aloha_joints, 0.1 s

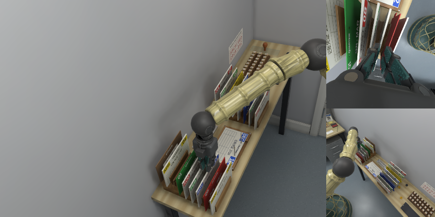R joints 126 10 61 82 -49 -76 -30, 770 113 205, -1 4 -100, -100 4 1, 15. Torso joints 458. Base. Camera 367 791 1317, 46 -55 -70, -85 -49 -17
[2.206, 0.183, 1.067, 1.440, -0.862, -1.323, -0.522, 0.13, 0.458, 0.000, 0.000, 0.000]

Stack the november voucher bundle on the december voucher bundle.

[2.198, 0.159, 1.052, 1.430, -0.880, -1.329, -0.548, 0.13, 0.458, 0.000, 0.000, 0.000]
